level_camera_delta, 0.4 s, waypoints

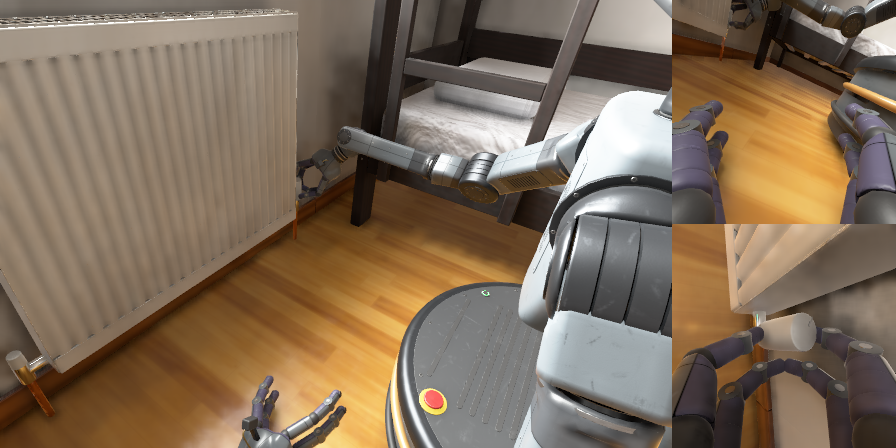R -85 645 1186, -70 71 3, -62 -63 48, 48, tips 22 -33 175, 22 34 176, -22 7 169, -22 -7 169. L -20 770 467, 45 7 89, 84 -37 -39, 151, tips 22 88 176, 22 -88 176, -22 -88 176, -22 88 176. Camera 862, 4 56 83, 100 -7 0

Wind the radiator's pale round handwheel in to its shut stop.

R506499494501550502485t500528491i500459484m500486494r500514494 L500500500
